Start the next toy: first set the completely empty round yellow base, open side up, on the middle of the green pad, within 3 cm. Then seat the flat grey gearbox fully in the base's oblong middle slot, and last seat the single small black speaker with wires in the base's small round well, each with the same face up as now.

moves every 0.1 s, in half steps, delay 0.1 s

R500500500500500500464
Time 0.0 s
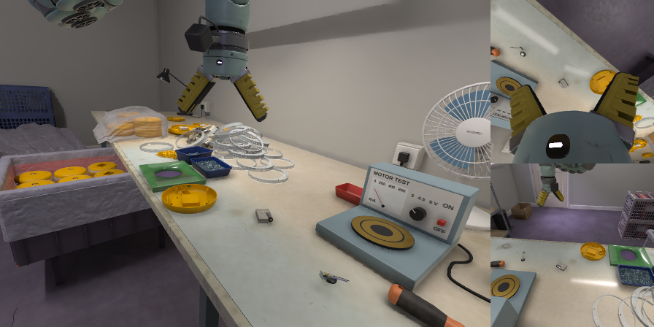C518 R490517348499600500401499516087e456470329

R497510512498498501500
R493528529495494505500
R486548550494490507500
R482562566492488508500e515546551
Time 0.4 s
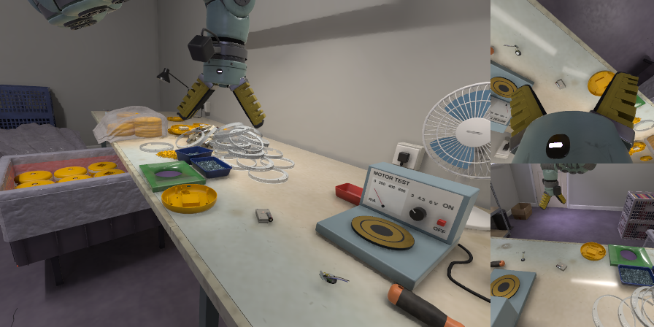C518 R489523354496600497401497512082e458474333

R478568573490486508500e514554561
R478568575488486505500
R474570574486486505500
R472570575485484503500
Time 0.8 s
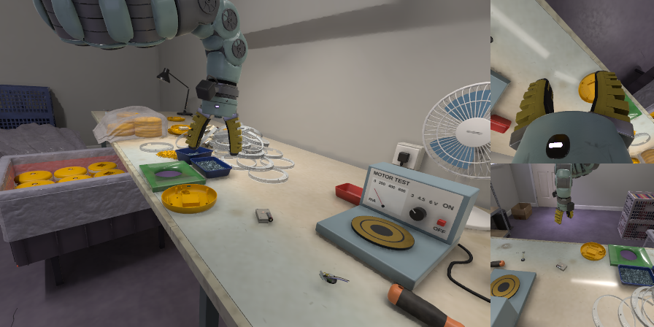C518 R484539370491599487400491502053e461485347

R470568575485484501500
R468568573486486499500
R467566568484486496500
R465566568485484494500
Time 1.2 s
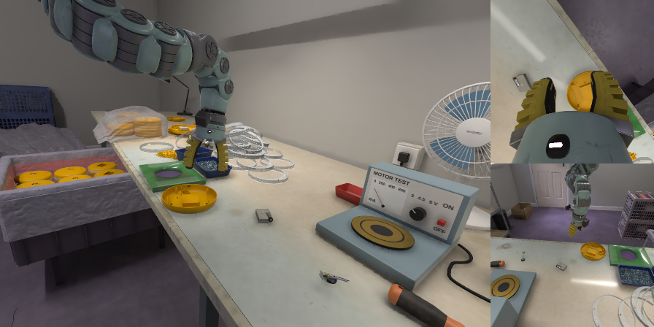C518 R477555385494596474401491493052e461495364

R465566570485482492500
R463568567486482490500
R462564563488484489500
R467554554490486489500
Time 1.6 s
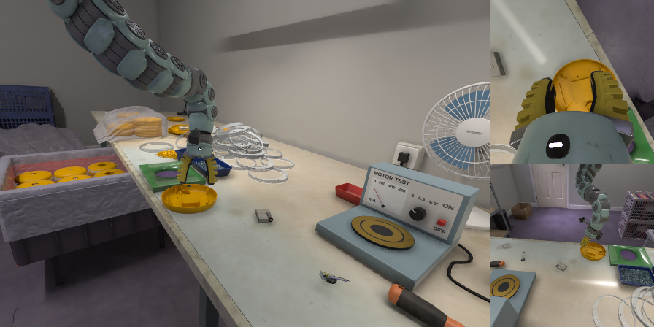C518 R470570398503593462402496481052e456505383

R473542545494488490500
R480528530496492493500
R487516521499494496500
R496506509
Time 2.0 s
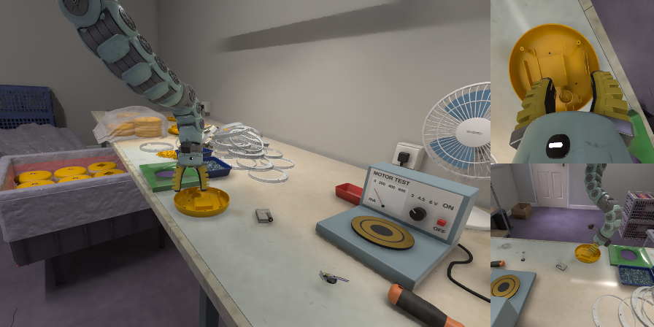C518 R465577406511591459403500474052e449508394

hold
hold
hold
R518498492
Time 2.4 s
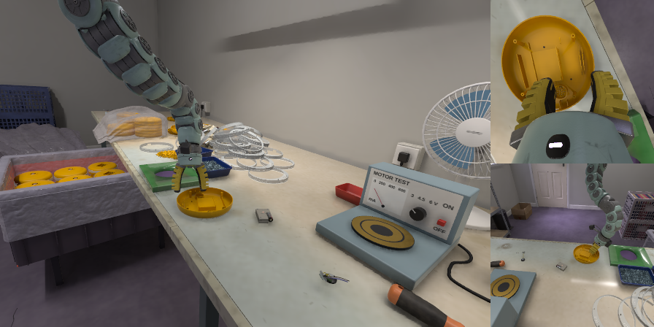C518 R465577406511591459403500474052e449508394

R539496483
R549494477
R547494476500498500500
R537496482
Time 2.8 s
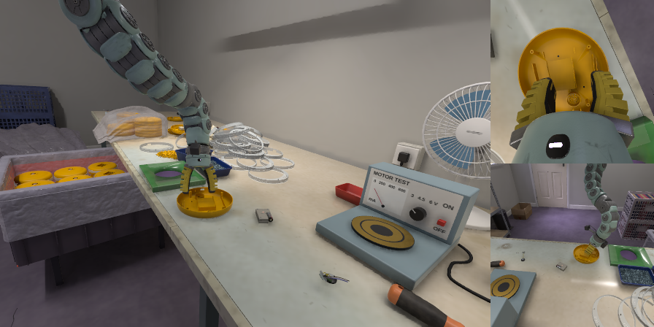C518 R474576401511591459404500473052e454506392

R525496490
R511498496
hold
R500500500
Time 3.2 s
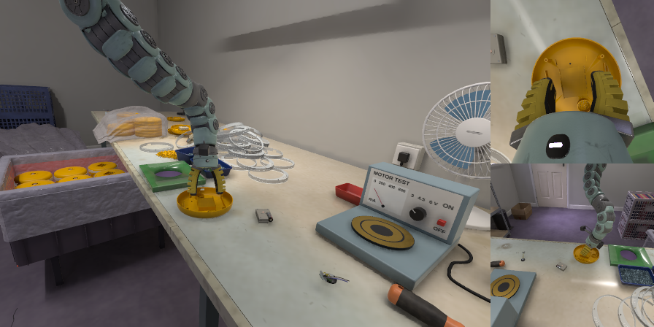C518 R478576400512591459404500473052e456506391

hold
R500502500
R500514498
R503528497501498502500
R502530499
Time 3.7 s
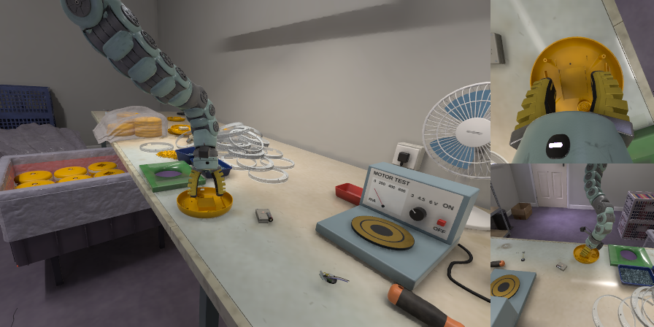C518 R478579399511591459404499472052e455507393

R501520502
R500510502500500498500
hold
hold
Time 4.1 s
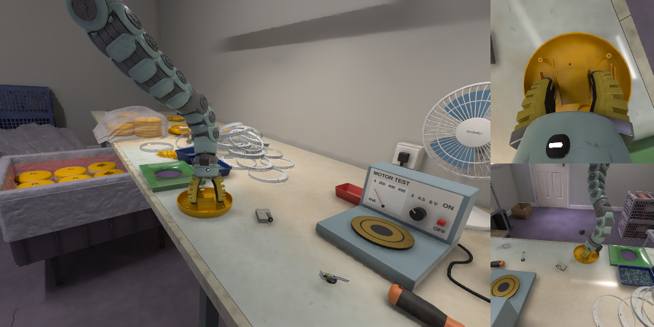C518 R478582399511591460404500472052e454507395

R500500500500500500488
hold
hold
hold
hold
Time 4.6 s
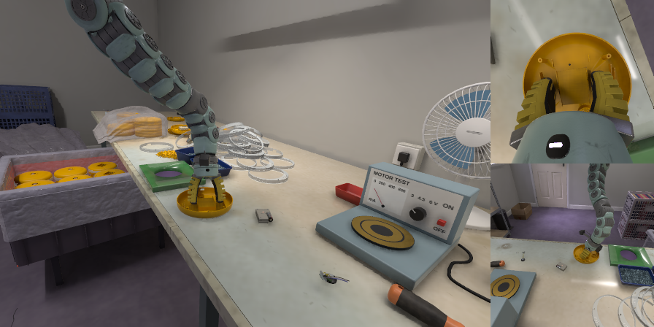C518 R478582399511591460404500472051e454507395

hold
hold
hold
R500498500
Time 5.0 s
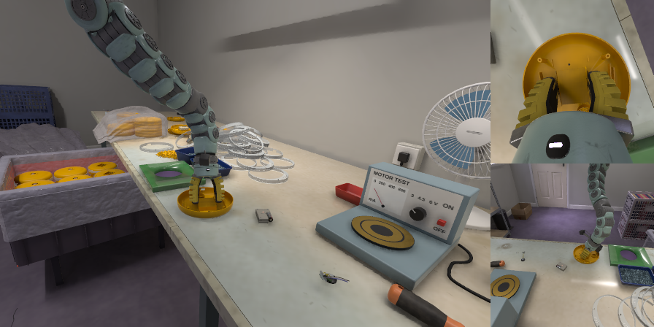C518 R478582399511591460404500472045e454507395

R500478500
R500458500
R503458497e522478470
R502468500
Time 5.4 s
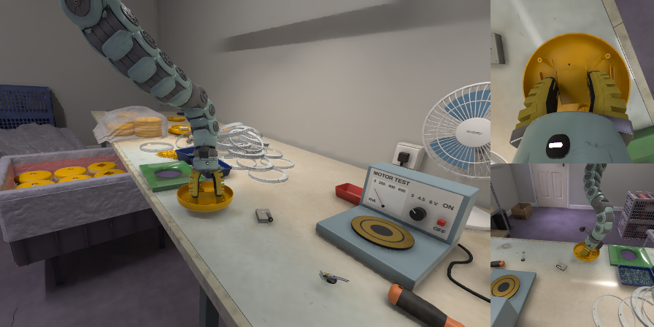C518 R478575399511591460404500472045e457505390

R502480500
hold
hold
hold
